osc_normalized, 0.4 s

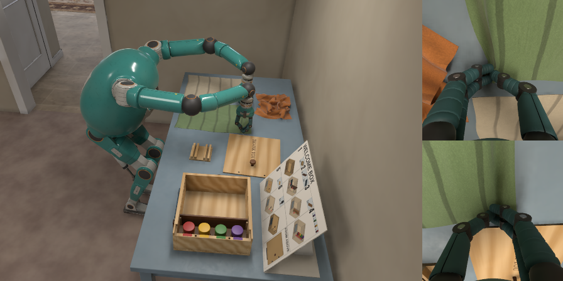R 653 -116 18, 0 0 -100, 100 0 0, 0, tips 0 -4 146, 12 3 147, -12 2 147. L 642 109 17, 0 0 -100, -100 0 0, 0, tips 0 4 142, 12 -6 144, -12 -7 145. Base. Camera 649 -1544 1090, -9 77 -63, 99 14 4

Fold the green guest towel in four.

[-0.004, -0.001, 0.034, 0.000, 0.000, 0.000, 1.00, 0.000, 0.073, -0.046, 0.000, -0.059, -0.030, 0.000, -0.062, -0.030, -0.002, 0.003, 0.053, 0.000, 0.000, 0.000, 0.99, 0.000, 0.000, 0.000, 0.000, 0.000, 0.000, 0.000, 0.000, 0.000, 0.000, 0.000, 0.000]
